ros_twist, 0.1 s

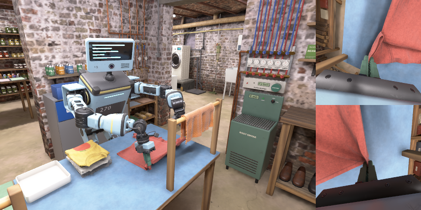R 701 -162 866, 29 -1 -96, 96 1 29, 3. L 718 146 925, 35 -1 -94, -94 -1 -35, 3. Base. Camera 1307 -733 1478, -65 69 -32, 73 69 1

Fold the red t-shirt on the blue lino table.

right_twist: {linear: {x: 0.007, y: 0.004, z: -0.026}, angular: {x: -0.01, y: -0.03, z: 0.08}}
right_gripper: {position: 0.000}
left_twist: {linear: {x: 0.059, y: 0.023, z: -0.086}, angular: {x: -0.04, y: -0.23, z: 0.09}}
left_gripper: {position: 0.005}
cmd_vel: {linear: {x: 0.000, y: 0.000}, angular: {z: 0.00}}
